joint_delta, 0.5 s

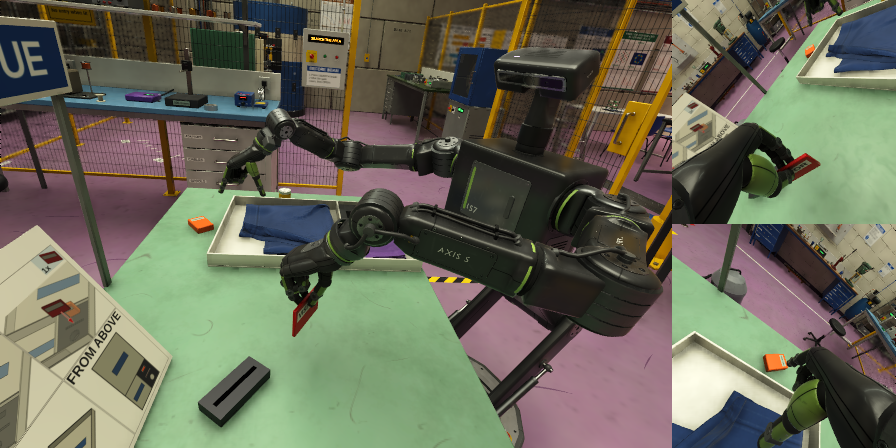R joints 69 53 -44 81 47 -86 38, 598 -431 132, 1 0 -100, 91 -41 1, 72, tips 15 -12 123, 15 106 124, 6 43 74, -10 40 66, -21 39 59. L joints 93 28 -85 74 93 -60 -4, 602 63 128, 0 0 -100, -64 77 0, 1, tips 14 -38 124, 24 -54 125, 6 -54 125, -10 -43 56, -22 -42 51. Torso joints 309. Base. Camera 803 496 524, -44 -77 -46, -89 45 9

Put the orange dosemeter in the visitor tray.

R471541514574504462566500t500499500i500500499m500500500r500500499l500500500 L500500500500500500500499t501484494i498510496m500507496r500501500l500500500 B498462540
